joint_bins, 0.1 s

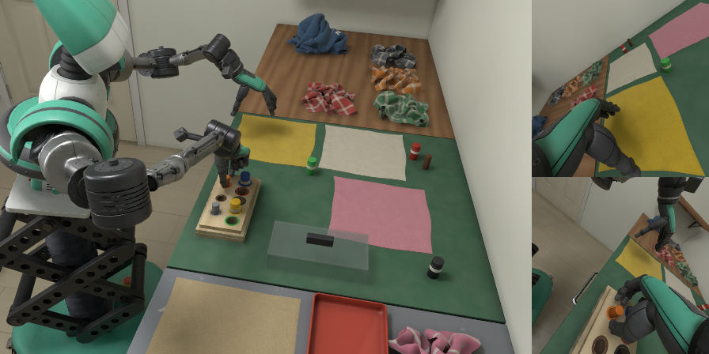R joints -41 119 53 127 112 -41 -17, 421 -100 896, -1 0 -100, 33 94 0, 34, tips 15 22 124, 24 72 126, 6 71 125, -10 40 66, -21 39 59. L joints 71 48 -45 121 49 -98 53, 527 160 939, 0 0 -100, -100 0 0, 96, tips 15 12 123, 21 -106 124, 4 -106 125, -13 -107 122, -28 -104 102. Torso joints 169. Base. Camera 327 -1072 1643, 16 78 -60, 99 -16 5

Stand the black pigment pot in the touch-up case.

129 128 128 128 128 127 128 100 128 125 128 128 130 128 128 130 128 128 128 128 128 128 129 128 128 128 128 128 128 128 255 128 128 128 128 128 128 128 128 128 128 128 128 128 128 128 128 128 128 128
